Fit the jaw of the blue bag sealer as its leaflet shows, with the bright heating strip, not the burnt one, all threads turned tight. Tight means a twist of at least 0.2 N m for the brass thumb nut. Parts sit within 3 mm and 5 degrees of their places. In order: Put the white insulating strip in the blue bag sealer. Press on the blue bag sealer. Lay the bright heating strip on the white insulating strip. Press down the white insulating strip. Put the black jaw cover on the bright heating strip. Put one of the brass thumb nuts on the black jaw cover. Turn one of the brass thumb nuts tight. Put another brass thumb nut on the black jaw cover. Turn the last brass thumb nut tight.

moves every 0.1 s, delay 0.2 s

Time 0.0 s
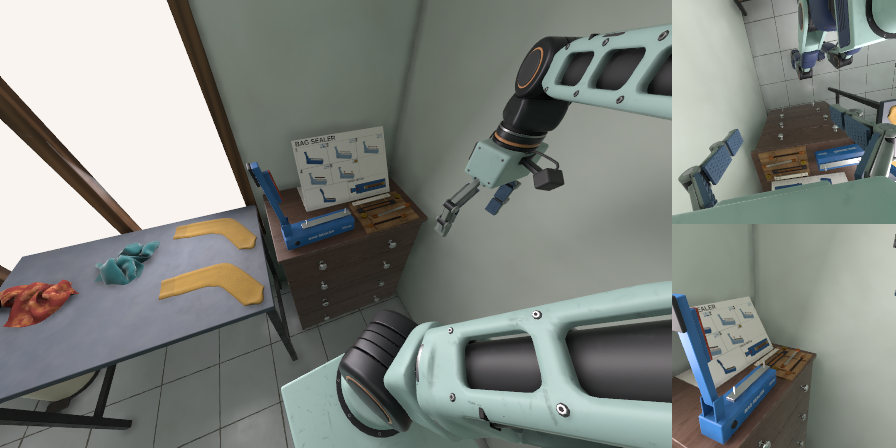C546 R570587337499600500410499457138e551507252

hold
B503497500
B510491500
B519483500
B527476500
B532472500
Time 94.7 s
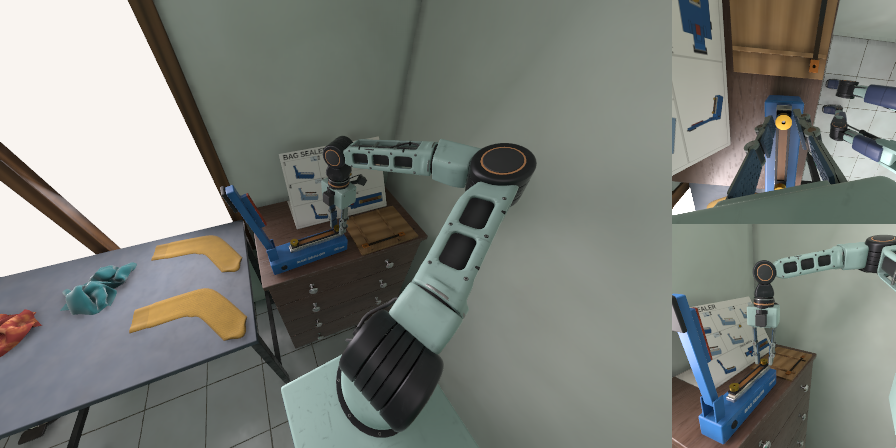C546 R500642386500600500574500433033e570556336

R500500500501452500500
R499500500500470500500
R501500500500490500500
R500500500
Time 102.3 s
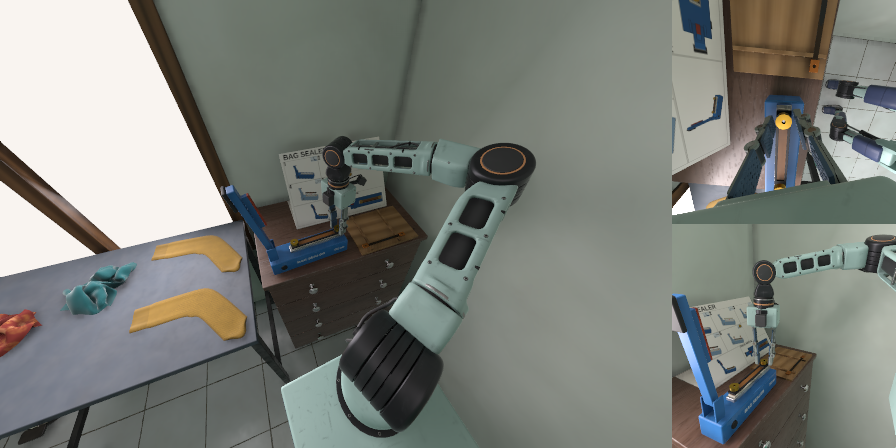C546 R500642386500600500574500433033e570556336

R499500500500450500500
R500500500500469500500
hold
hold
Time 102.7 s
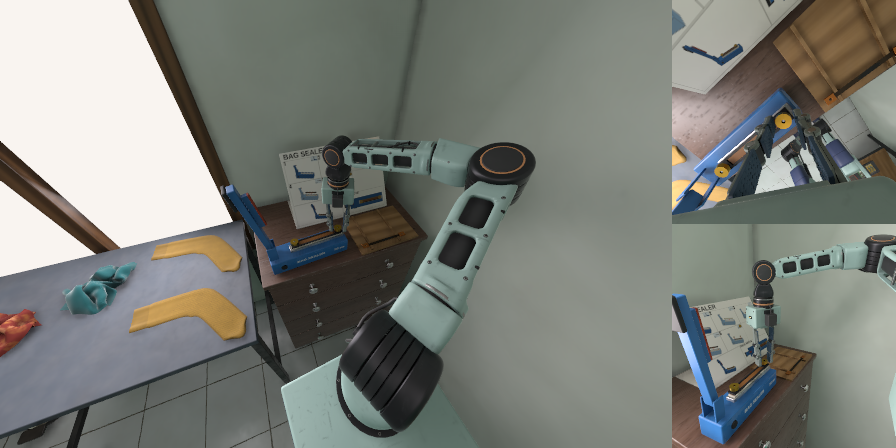C546 R500642386500600500600500505033e571557337

R500500499500500500485
hold
hold
hold
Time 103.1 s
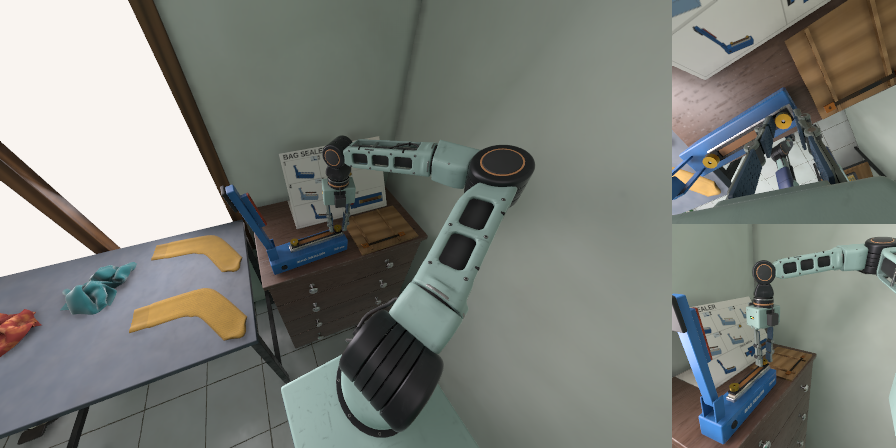C546 R500642386500600500599500514033e571558337

hold
hold
hold
hold
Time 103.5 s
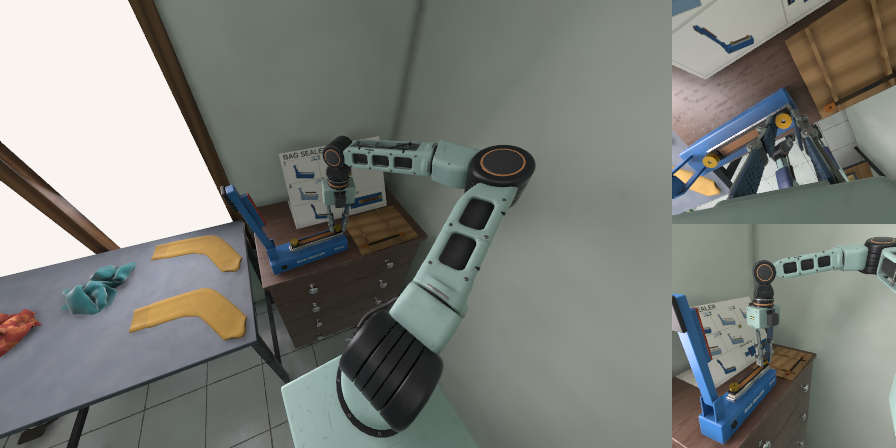C546 R500642386500600500599500514026e571558337

R500500501500504500500
R500500501500522500500
R500500501500542500490
R501500501500551500500
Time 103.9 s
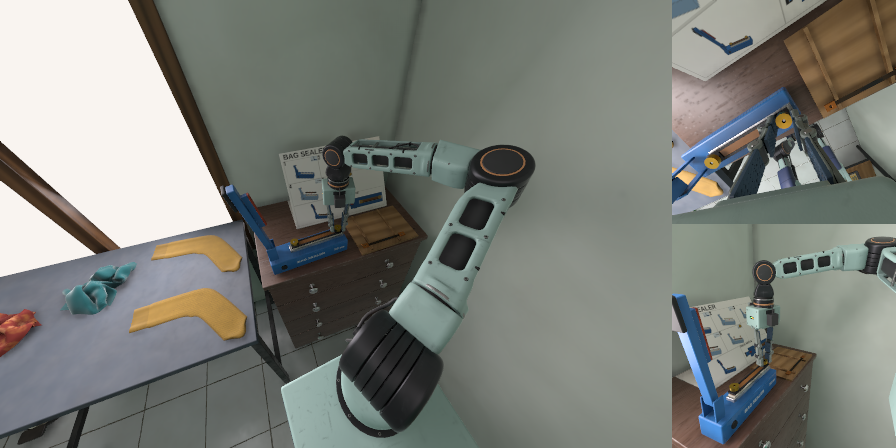C546 R500642386500600500600500507025e571558337

R501500501500553500500
R501500501500554500500
R501500500500554500500
R501500500500553501500
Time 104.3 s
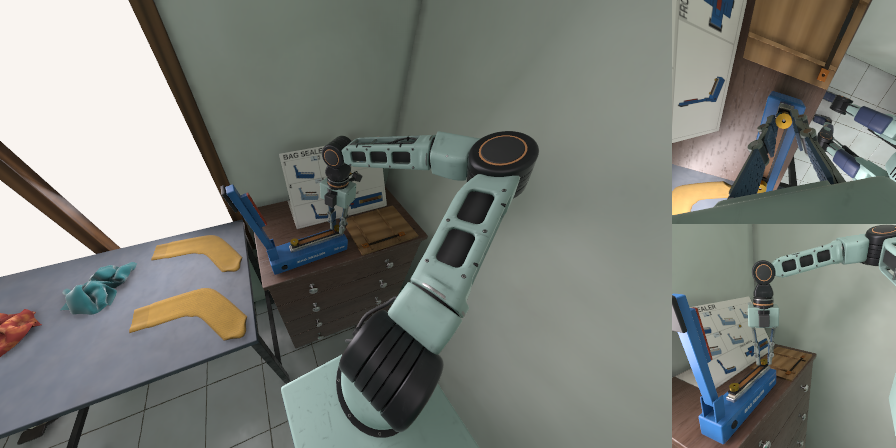C546 R500642386500600500578500437025e568551335

R501500500500553501500e493485496
R501500500500553500500
R501500500500553500500
R501500500500553500500
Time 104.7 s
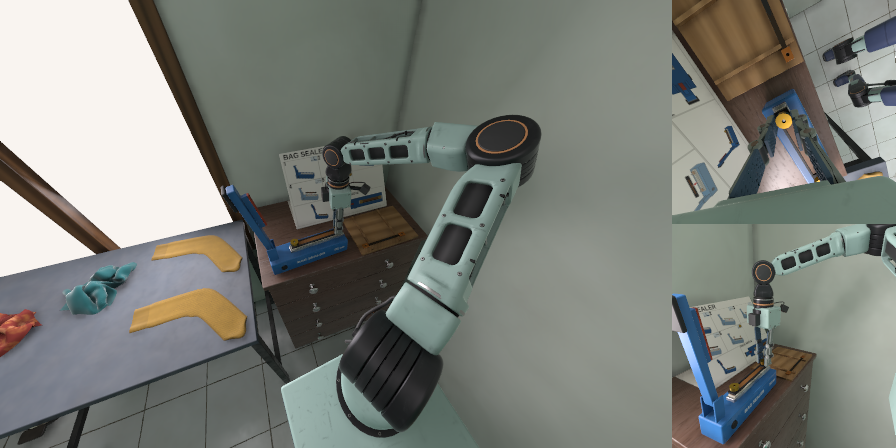C546 R500643386499600500509500400025e565545334

R501500500500552500500
R501500500500553500500
R501500499500554500500
R501500499500553500500
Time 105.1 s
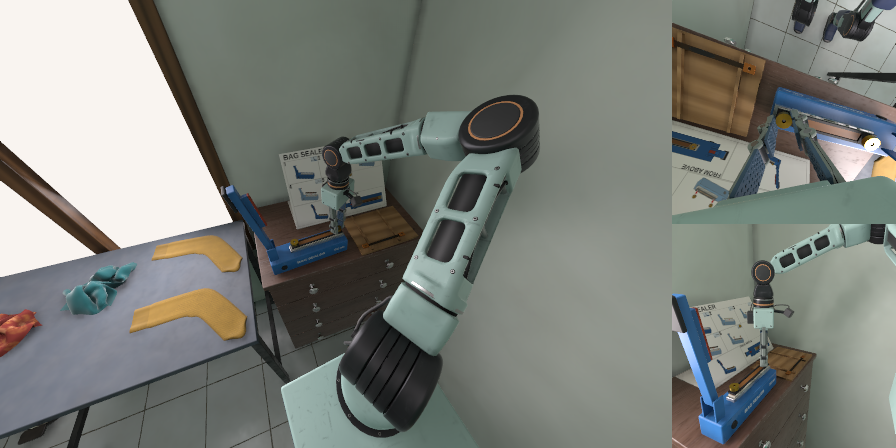C546 R500643386500600500435500424025e559537332

R501500499500553500500
R501500499500553500500
R501500499500552501500
R501500499500553501500
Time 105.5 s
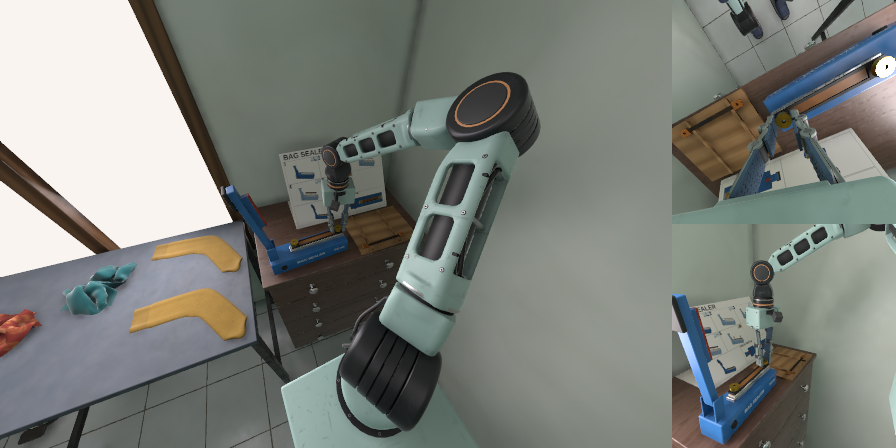C546 R500643386500600500400500494025e552530330

R500500499500553501500
R500500499500552501500e490493497
R500500499500552501500e496497498
R500499499500553501500e498499499
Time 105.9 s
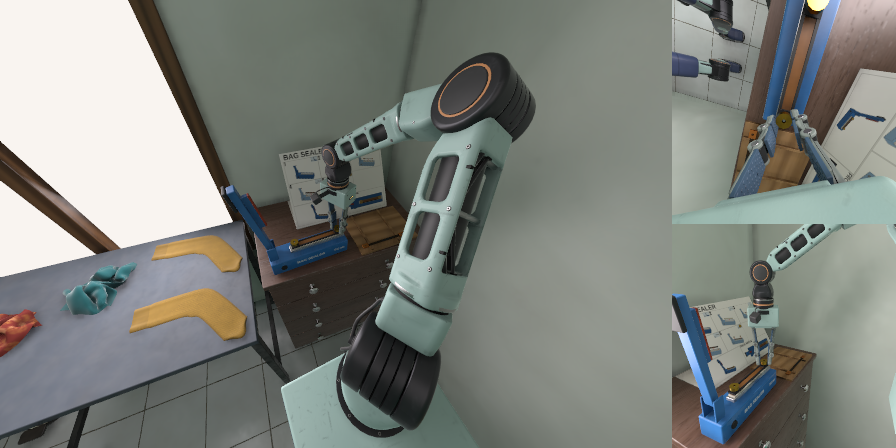C546 R500643386500600500426500567025e545525328

R500499499500553501500e499499499
R500499500500552501500e501500500
R500499500500552501500
R500499500500552500500
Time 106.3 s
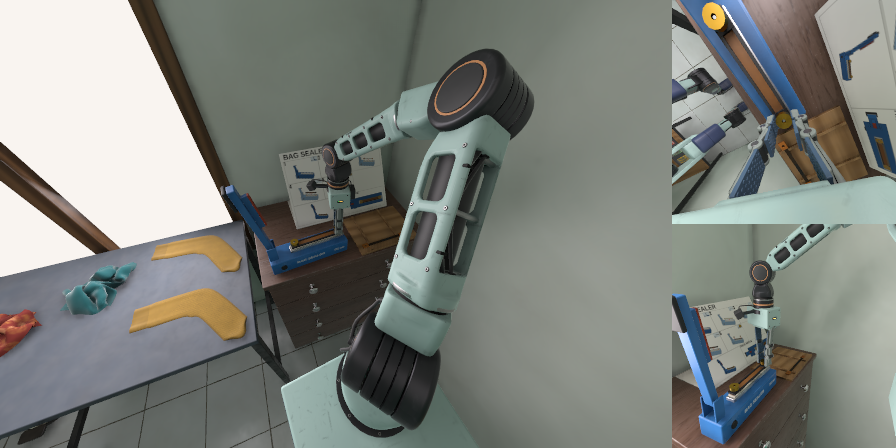C546 R500643386500600500497500600025e544524327

R500499500500549500500
R500499500500530500500
R500499500500510500500
hold
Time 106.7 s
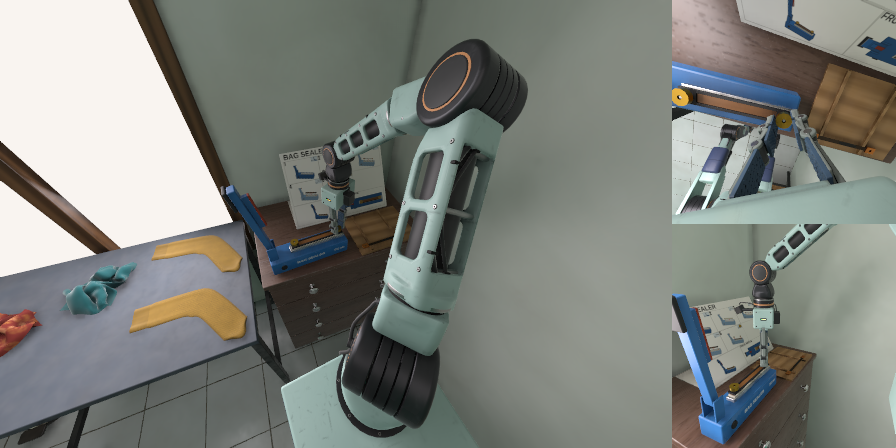C546 R500643386500600500565500576025e539521326

R500499500500500500500
R500499500500500500510
R500499500500500500509
hold
hold
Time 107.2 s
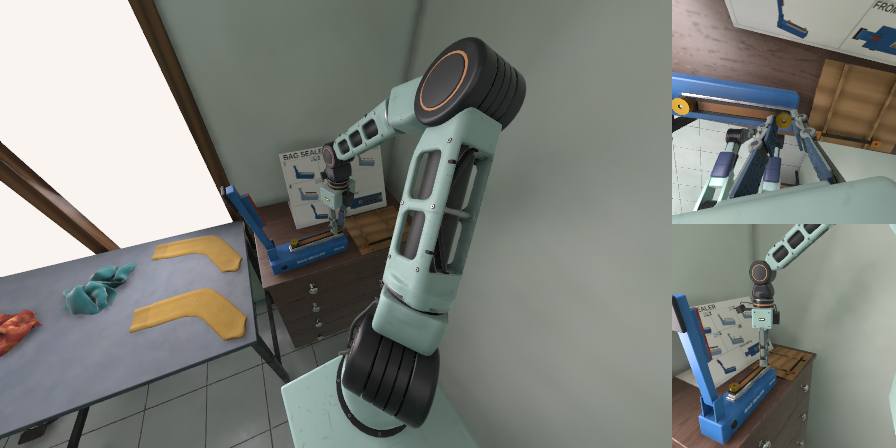C546 R500643386500600500567500574025e538521326

R500501500500496500500
R500501500500478500500
R500500500500458500500
R501500500500449499500
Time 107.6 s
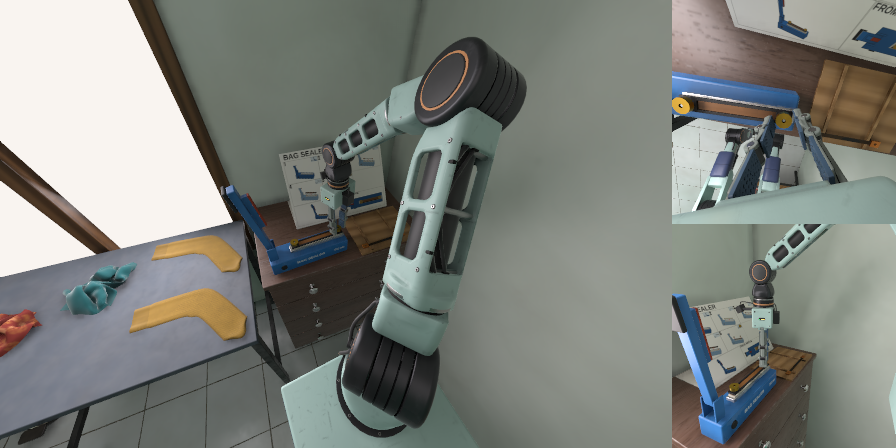C546 R500642386500600500566500575034e538521326

R500500500500447499500
R500500500500447500500
R500500500500447500500
R500500500500448500500
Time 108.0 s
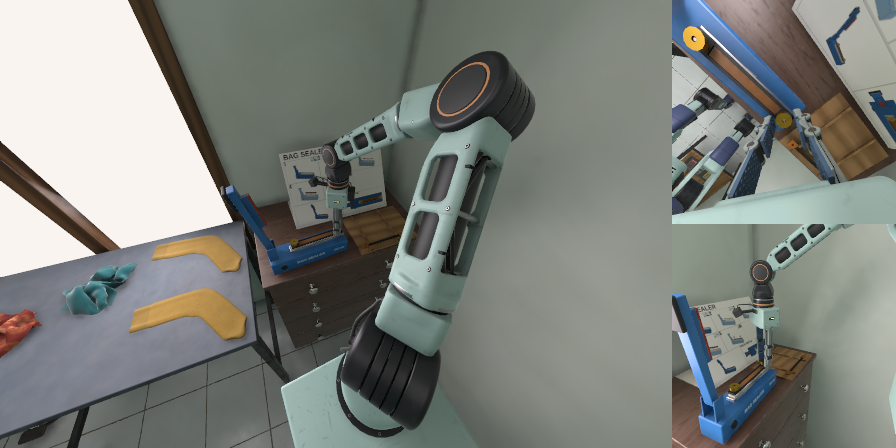C546 R500642386500600500501500600034e546525328

R500500500500447500500
R500501500500447500500
R500501500500447499500
R500500500500448499500
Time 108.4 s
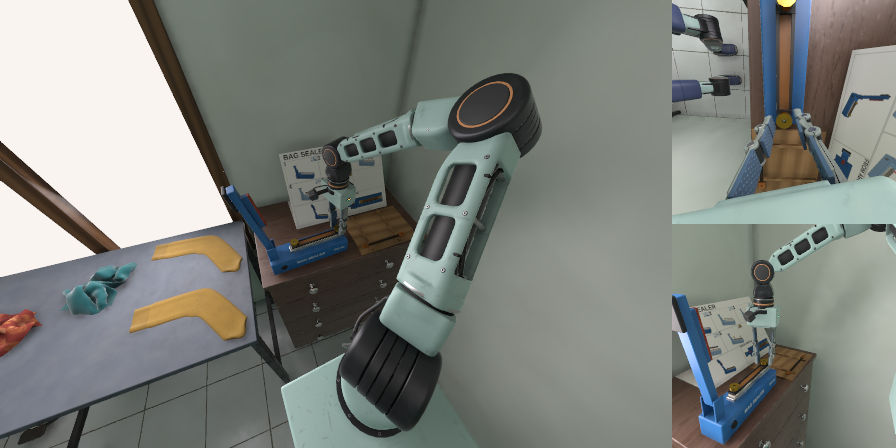C546 R500642386500600500428500569034e554531330

R500500500500447499500
R500500500500447500500
R500500500500448500500
R500500500500447499500
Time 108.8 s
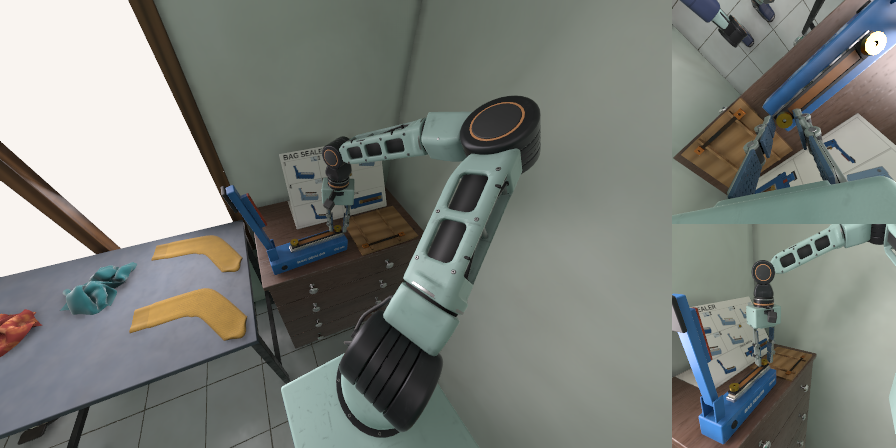C546 R500642386500600500400500496034e560538332

R500501500500448499500
R500501500500448499500e511520505
R500500500500447499500
R500500500500447500500
